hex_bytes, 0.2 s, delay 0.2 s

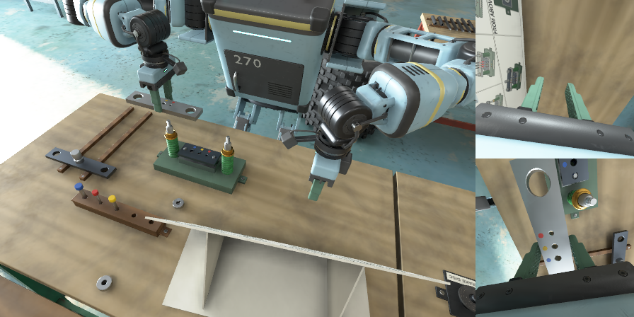R -200 458 679, -1 100 0, -35 -1 -94, 48. L 196 483 394, 0 100 0, 35 0 94, 38. Base. Camera 617, 3 71 71, 100 -4 0

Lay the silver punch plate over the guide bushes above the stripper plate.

A36927787800800800A8C800800800800800800A7A800800800
